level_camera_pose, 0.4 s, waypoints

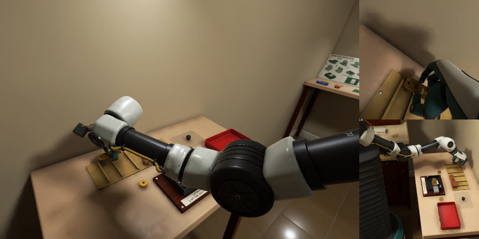R -194 416 487, 1 100 -1, -64 1 77, 14, tips 17 26 107, 18 66 108, 7 44 64, -10 41 57, -21 41 52. Base. Camera 1313, 4 47 88, 100 -9 0
R451604372501600499436501577014t500500500i500500500m500500500r500500500l500500500 B500500500

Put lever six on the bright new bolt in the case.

R473599367500600499437501577000t501511495i501489495m500501499r499501499l500502499
